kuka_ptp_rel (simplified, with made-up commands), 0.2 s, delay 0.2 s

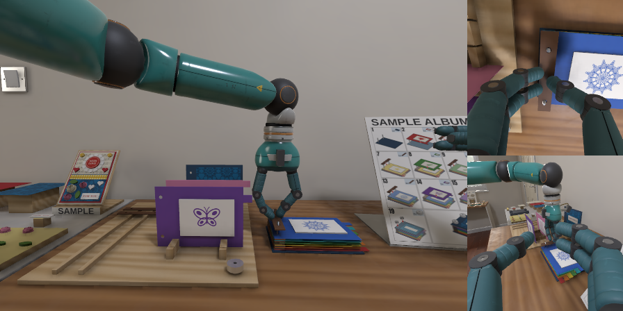R joints 90 22 1 28 108 -99 4, 637 -15 213, -21 98 1, 98 21 0, 26, tips 0 -22 146, 12 21 147, -12 21 147. L joints 105 61 -81 77 -86 82 -18, 607 256 60, 1 3 -100, 56 -83 -2, 3, tips 0 10 145, 12 -10 146, -12 -10 146. Torso joints 401. Base. Head 36 4. Camera 173 53 213, 81 58 -8, 58 -81 0

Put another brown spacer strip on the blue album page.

R: PTP_REL {A1 -0.03, A2 0.00, A3 0.00, A4 0.07, A5 0.00, A6 0.01, A7 0.03}
R: GRIP(26.6)
L: PTP_REL {A1 -0.15, A2 -0.05, A3 -0.04, A4 -0.02, A5 -0.08, A6 -0.17, A7 0.01}
L: GRIP(0.0)
